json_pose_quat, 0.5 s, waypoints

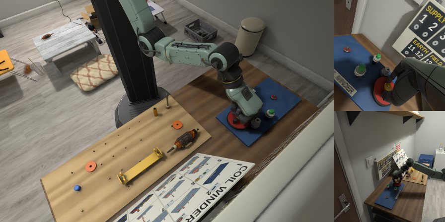R 608 369 60, 0 0 -100, 85 53 0, 16, tips 19 32 149, 21 80 150, 8 54 84, -13 50 74. Base. Camera 902 35 673, -54 9 -84, 23 97 -5
{"arm": {"position": [0.608, 0.369, 0.060], "rotation": [0.000, 0.486, 0.874, 0.000], "gripper": 0.016, "thumb": [0.019, 0.032, 0.149], "index": [0.021, 0.080, 0.150], "middle": [0.008, 0.054, 0.084], "ring": [-0.013, 0.050, 0.074]}, "base": [0.000, 0.000, 0.000]}

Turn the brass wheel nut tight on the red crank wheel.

{"arm": {"position": [0.608, 0.369, 0.062], "gripper": 0.000, "thumb": [0.003, 0.044, 0.148], "index": [0.037, 0.070, 0.149], "middle": [0.008, 0.054, 0.083]}}
